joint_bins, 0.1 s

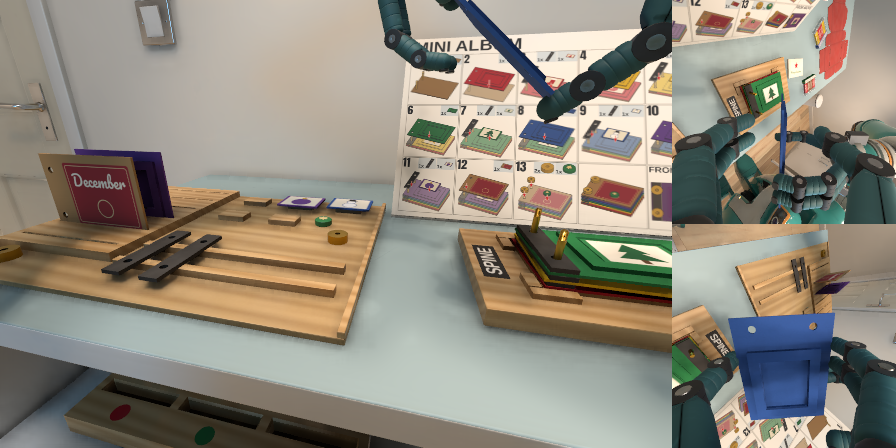R joints 95 49 -52 106 100 -62 -12, 463 66 1064, 4 71 -71, 2 71 71, 96, tips 0 -56 145, 12 56 147, -12 56 147. L joints 95 68 -57 88 131 -71 128, 532 101 1096, -2 -75 -66, -3 -66 75, 65, tips 0 42 146, 12 -40 147, -12 -40 147. Torso joints 442. Base. Head 30 21. Camera 185 46 1020, 81 47 -36, 50 -87 0

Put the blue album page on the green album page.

128 128 128 128 128 128 128 163 128 128 128 128 128 128 128 128 128 128 128 128 128 128 128 128 219 128 131 128 128 125 128 128 125 128 128 128 128 128 128 128
